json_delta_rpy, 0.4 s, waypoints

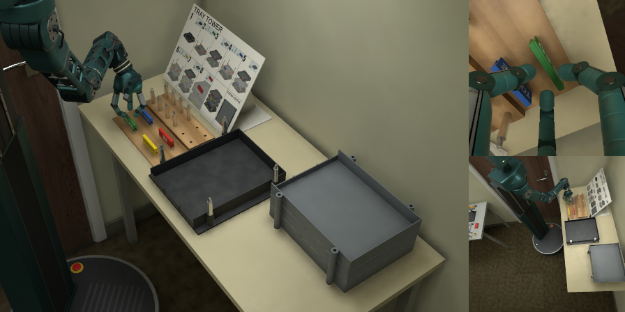R 146 405 76, -6 -4 -100, -94 33 4, 30, tips 0 -23 152, 20 12 152, -20 12 152. Base. Camera 650 -1141 1363, -7 73 -68, 100 10 0

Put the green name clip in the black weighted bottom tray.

{"arm": {"position": {"x": 0.9, "y": 1.0, "z": -33.9}, "rotation": {"roll": 0.0, "pitch": 0.4, "yaw": -0.1}, "thumb": {"thumb_x": 0.0, "thumb_y": -0.1, "thumb_z": 0.0}, "index": {"index_x": -0.2, "index_y": -0.3, "index_z": 0.0}, "middle": {"middle_x": 0.2, "middle_y": -0.3, "middle_z": 0.0}}}
